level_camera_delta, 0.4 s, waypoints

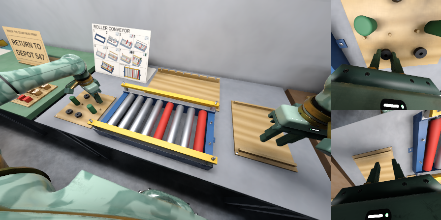R 320 313 134, 1 100 1, -95 1 30, 33. L -378 453 431, 0 100 0, -79 0 61, 27. Base. Head 17 52. Camera 470, 0 78 62, 100 0 0

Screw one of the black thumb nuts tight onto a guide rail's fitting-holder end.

R499500500500499500500 L500480500500500501490 B500500499 E499500
